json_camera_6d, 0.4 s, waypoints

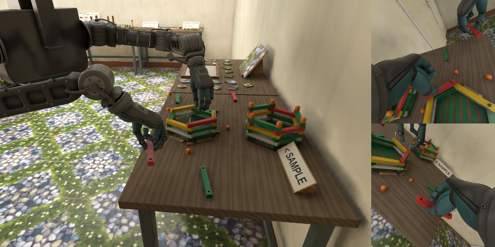R -100 61 646, 1 88 47, 99 -6 9, 11, tips 15 34 124, 24 59 126, 6 60 125, -10 42 56. L 49 -64 820, 0 89 45, -41 -41 81, 28, tips 15 -25 125, 23 -69 126, 6 -68 125, -10 -40 66. Base. Camera 1280, -1 -88 -48
{"right": {"position": [-0.100, 0.061, 0.646], "rotation": [-0.108, -0.468, 0.877, 0.994, -0.062, 0.090], "gripper": 0.011, "thumb": [0.015, 0.034, 0.124], "index": [0.024, 0.059, 0.126], "middle": [0.006, 0.060, 0.125], "ring": [-0.010, 0.042, 0.056]}, "left": {"position": [0.049, -0.064, 0.820], "rotation": [-0.913, 0.186, -0.364, -0.409, -0.411, 0.815], "gripper": 0.028, "thumb": [0.015, -0.025, 0.125], "index": [0.023, -0.069, 0.126], "middle": [0.006, -0.068, 0.125], "ring": [-0.010, -0.040, 0.066]}, "base": [0.000, 0.000, 0.000]}

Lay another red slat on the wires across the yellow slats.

{"right": {"position": [-0.100, 0.061, 0.646], "rotation": [-0.109, -0.468, 0.877, 0.994, -0.062, 0.090], "gripper": 0.000, "thumb": [0.017, 0.051, 0.119], "index": [0.022, 0.050, 0.122], "middle": [0.005, 0.053, 0.122], "ring": [-0.010, 0.042, 0.056]}, "left": {"position": [0.049, -0.064, 0.819], "rotation": [-0.912, 0.186, -0.364, -0.409, -0.411, 0.815], "gripper": 0.028, "thumb": [0.015, -0.025, 0.125], "index": [0.023, -0.069, 0.126], "middle": [0.006, -0.068, 0.125], "ring": [-0.010, -0.041, 0.065]}, "base": [0.022, -0.038, 0.132]}
